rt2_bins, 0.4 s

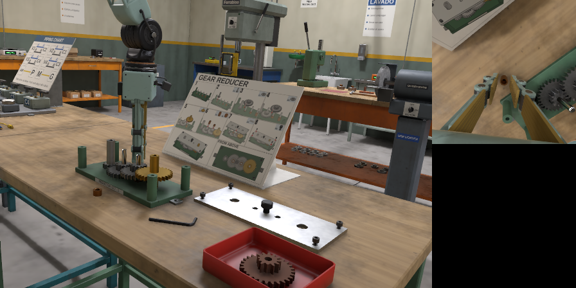R 730 7 37, 0 0 -100, -72 -70 0, 32. Base. Camera 37 -883 356, 74 63 -24, 66 -75 7

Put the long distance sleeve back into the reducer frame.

0 128 128 125 128 128 128 209 128 128 128
